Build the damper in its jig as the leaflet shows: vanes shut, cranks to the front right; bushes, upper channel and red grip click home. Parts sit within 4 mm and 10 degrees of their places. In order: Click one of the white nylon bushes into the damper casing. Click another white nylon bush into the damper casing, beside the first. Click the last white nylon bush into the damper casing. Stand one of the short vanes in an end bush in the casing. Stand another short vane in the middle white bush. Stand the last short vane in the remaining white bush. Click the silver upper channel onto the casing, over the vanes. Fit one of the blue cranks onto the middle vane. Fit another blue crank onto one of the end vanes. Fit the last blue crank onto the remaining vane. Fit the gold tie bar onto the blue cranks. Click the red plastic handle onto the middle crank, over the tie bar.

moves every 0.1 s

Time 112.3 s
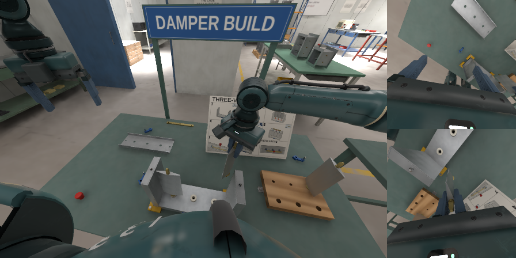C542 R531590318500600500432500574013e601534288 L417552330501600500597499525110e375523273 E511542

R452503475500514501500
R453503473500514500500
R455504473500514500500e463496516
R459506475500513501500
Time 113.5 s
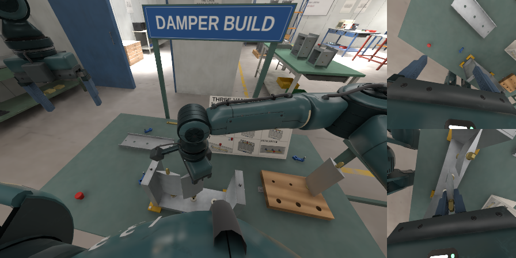C542 R500596300499600500459499591013e575535299 L417552330501600500597499525110e375523273 E511542

R500499500500506500500
R500499500500510500500
R500499500500514500500
R500500500500517500500
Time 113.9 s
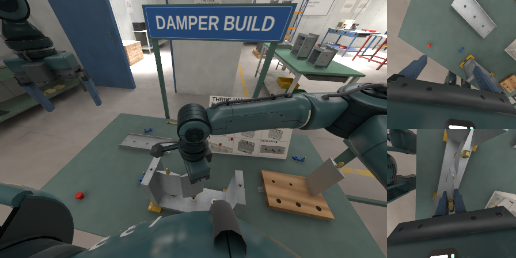C542 R500596300499600500473500596013e575535299 L417552330501600500597499525110e375523273 E511542

R500500500500519500500
R500500500500520500500
R500499500500520500500
R500499500500518500500e499497500
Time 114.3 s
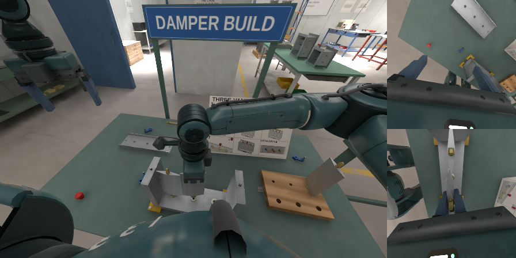C542 R500596300499600500501500600013e575535299 L417552330501600500597499525110e375523273 E511542

R500500500500516500500
R500503500500512500500
R500506500500508500500
R500510500
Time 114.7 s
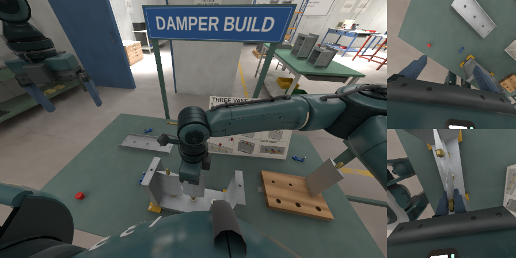C542 R500598300499600500519500598013e575535300 L417552330501600500597499525110e375524273 E511542

R500514500
R500514499
R500512500
R500506500
